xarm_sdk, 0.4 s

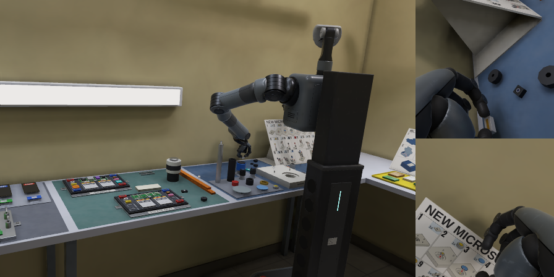R 588 -209 324, -1 0 -100, 98 22 -1, 16, tips 17 24 108, 26 69 109, 6 44 75, -13 40 67. L 599 84 37, 20 4 -98, -42 91 -5, 6, tips 17 -29 108, 25 -59 109, 6 -44 65, -13 -42 58. Base. Camera -1288 1035 588, 91 -35 -21, -34 -94 8
right.set_servo_cartesian([587.5, -208.7, 323.7, -179.7, -0.1, 102.6])
right.set_gripper_position(141)
right.move_thumb(17.4, 23.8, 108.0)
right.move_index(25.9, 68.7, 109.2)
right.move_middle(5.6, 43.8, 75.3)
right.move_ring(-13.1, 40.2, 67.2)
left.set_servo_cartesian([598.9, 84.1, 37.2, -176.9, 11.6, -154.8])
left.set_gripper_position(52)
left.move_thumb(16.8, -29.4, 107.6)
left.move_index(25.1, -59.4, 109.1)
left.move_middle(5.6, -44.1, 64.6)
left.move_ring(-13.4, -41.6, 57.8)
base.move(0.0, 0.0, 0.0)

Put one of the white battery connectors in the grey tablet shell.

right.set_servo_cartesian([587.5, -208.6, 323.7, -179.7, -0.1, 102.6])
right.move_thumb(17.3, 24.0, 107.6)
right.move_index(25.9, 68.8, 109.2)
right.move_middle(5.6, 43.8, 75.4)
right.move_ring(-13.1, 40.2, 67.3)
left.set_servo_cartesian([590.0, 96.3, 48.2, -177.0, 11.3, -151.4])
left.set_gripper_position(0)
left.move_thumb(17.9, -37.3, 104.4)
left.move_index(24.1, -52.5, 105.7)
left.move_middle(5.6, -45.2, 63.8)
left.move_ring(-13.4, -42.5, 56.9)
